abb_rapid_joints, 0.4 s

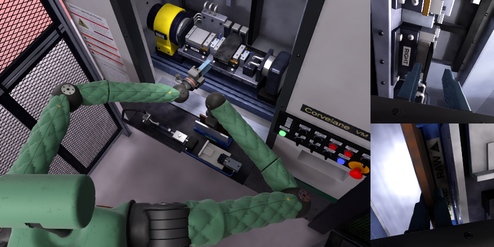R joints 17 55 -26 115 57 -99 160, 629 -421 67, 0 0 -100, -83 56 0, 8. L joints 82 -4 -116 71 -34 -43 42, 894 -403 191, 73 -68 0, 0 0 100, 33. Torso joints 762. Base. Camera -94 -385 1468, 47 7 -88, -3 -100 -9
T_ROB_R: MoveAbsJ [17.1,55.3,-25.9,115.1,57.3,-98.7,159.7], vmax, fine, tool0;
T_ROB_R: g_MoveTo 7.9;
T_ROB_L: MoveAbsJ [81.5,-4.1,-116.3,71.2,-34.3,-43.3,42.4], vmax, fine, tool0;
T_ROB_L: g_MoveTo 32.9;
Set_torso [762.1];
Set_base [0.0,0.0,0.0];

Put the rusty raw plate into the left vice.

T_ROB_R: MoveAbsJ [20.7,57.5,-24.1,119.7,59.6,-102.0,160.0], vmax, fine, tool0;
T_ROB_R: g_MoveTo 0.0;
T_ROB_L: MoveAbsJ [83.7,1.0,-116.9,80.5,-39.2,-41.6,44.8], vmax, fine, tool0;
Set_torso [763.8];
Set_base [0.0,-0.1,0.0];
